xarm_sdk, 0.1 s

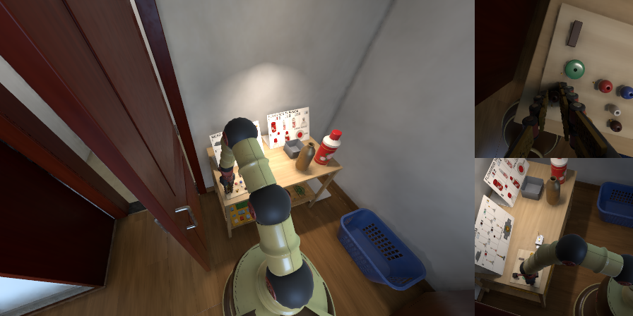R 602 -38 33, 0 0 -100, 28 -96 0, 17. Camera 52 157 1001, 61 -29 -74, -43 -90 0
arm.set_servo_cartesian([601.8, -38.3, 32.6, 179.8, -0.1, 16.2])
arm.set_gripper_position(111)

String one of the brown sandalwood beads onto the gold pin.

arm.set_servo_cartesian([601.6, -38.4, 40.8, 179.8, -0.2, 16.2])
arm.set_gripper_position(0)
